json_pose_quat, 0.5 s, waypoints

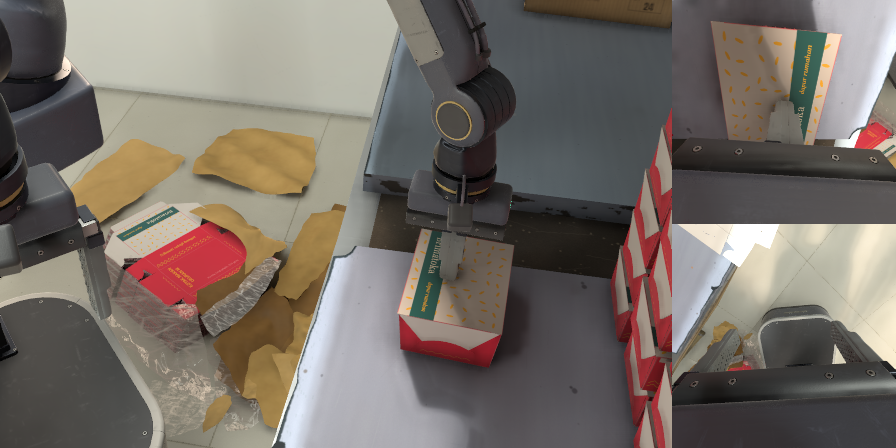R 443 53 278, 0 0 -100, 0 -100 0, 110. L 404 535 73, 0 0 -100, -76 -65 0, 0. Camera 900 11 709, -63 45 -63, 57 82 2
{"right": {"position": [0.443, 0.053, 0.278], "rotation": [0.001, 1.000, 0.000, -0.001], "gripper": 0.110}, "left": {"position": [0.404, 0.535, 0.073], "rotation": [0.000, -0.908, 0.419, -0.001], "gripper": 0.000}}

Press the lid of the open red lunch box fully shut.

{"right": {"rotation": [0.001, 1.000, 0.000, 0.000]}, "left": {"position": [0.404, 0.535, 0.152], "rotation": [-0.001, -0.908, 0.419, 0.000], "gripper": 0.061}}
